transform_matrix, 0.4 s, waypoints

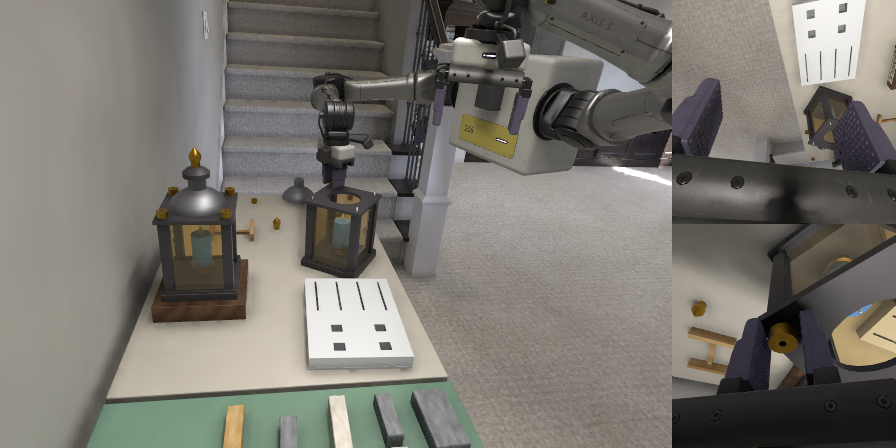R 460 -138 202, 0 0 -100, -27 96 0, 28. L 498 383 483, 0 0 -100, 77 -64 0, 94. Base. Camera 950 861 603, -41 -81 -43, -90 42 7
right matrix: -0.962 -0.272 0.000 0.460 -0.272 0.962 0.004 -0.138 -0.001 0.004 -1.000 0.202; gripper: 0.028
left matrix: 0.644 0.765 -0.003 0.498 0.765 -0.644 -0.001 0.383 -0.003 -0.002 -1.000 0.483; gripper: 0.094
base: 0.000 0.000 0.000

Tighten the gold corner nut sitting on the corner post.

right matrix: -0.530 -0.848 -0.002 0.460 -0.848 0.530 0.002 -0.138 0.000 0.002 -1.000 0.203; gripper: 0.016
